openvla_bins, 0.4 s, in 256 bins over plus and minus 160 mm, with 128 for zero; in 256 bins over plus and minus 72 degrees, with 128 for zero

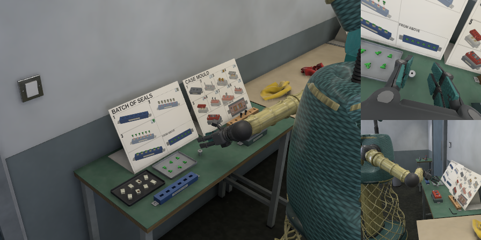R 117 92 1772, -58 20 79, 70 -36 61, 46. Base. Camera 1058, 0 -86 -50

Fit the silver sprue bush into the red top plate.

117 140 127 128 128 128 106 128 128 128
